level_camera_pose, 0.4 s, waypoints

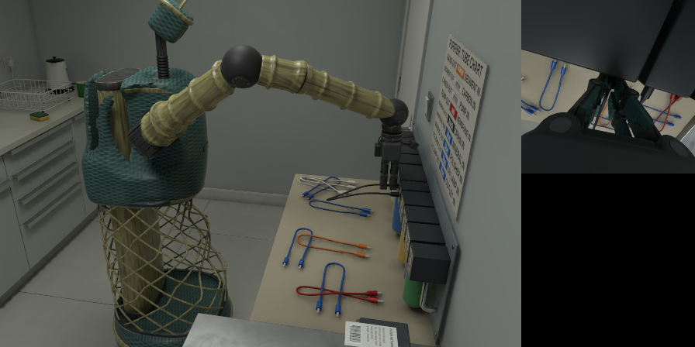R 411 645 1350, 5 100 -2, -19 -1 -98, 13. Base. Camera 1688, 0 41 91, 100 0 0
R603661587505600498481499402013 B500500500

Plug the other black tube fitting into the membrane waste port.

R603661588507600498481499402000
